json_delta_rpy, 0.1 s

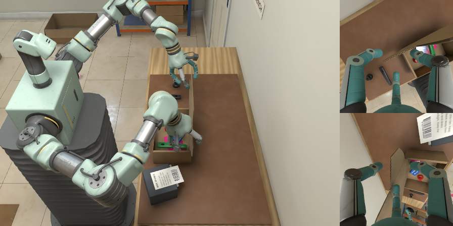R 564 -153 240, 36 18 -91, -80 57 -20, 70, tips 0 -43 147, 38 21 147, -37 22 147. L 569 158 239, 36 -19 -91, -1 -98 20, 70, tips 0 43 147, 37 -21 147, -37 -22 146. Base. Camera 516 -794 1077, -2 67 -74, 100 1 -2

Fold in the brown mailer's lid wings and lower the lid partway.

{"right": {"position": {"x": 0.3, "y": -0.1, "z": -4.1}, "grip": 0.49}, "left": {"position": {"x": -0.4, "y": -0.1, "z": -4.1}}}
